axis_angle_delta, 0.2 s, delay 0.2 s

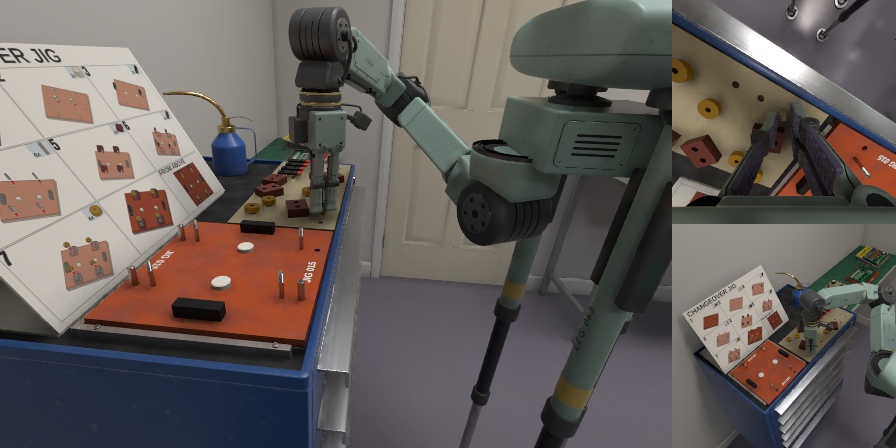R 534 27 41, 0 0 -100, -50 86 0, 16. Base. Camera 448 582 260, 9 -90 -43, -99 -11 3

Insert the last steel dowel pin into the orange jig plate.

position: 0.0 0.0 0.1; rotation: 0.96 -0.27 -0.10 0.2; gripper: 0.0
base: 0.0 0.0 0.0
